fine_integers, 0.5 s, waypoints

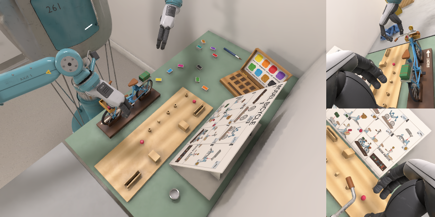R 458 -93 169, -2 8 -100, 97 23 0, 37, tips 15 21 125, 24 73 125, 7 73 126. L 371 219 232, -4 -23 -97, -62 77 -15, 46, tips 15 -17 124, 24 -77 125, 7 -77 126. Base. Camera 797 -277 735, -34 43 -84, 74 67 5
45782,-9308,16911,-19153,-24079,-773,3696,1518,2088,12462,2413,7270,12514,672,7298,12556,37120,21909,23204,9805,-28488,3071,4560,1500,-1658,12409,2408,-7709,12512,671,-7726,12552,0,0,0

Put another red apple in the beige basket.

52813,-8219,9858,-11065,-29239,-227,3739,1531,2058,12465,2411,7284,12512,670,7309,12553,37104,21905,23235,9803,-28487,3076,4608,1464,-1625,12409,2387,-7777,12520,674,-7738,12557,-26,-4,1
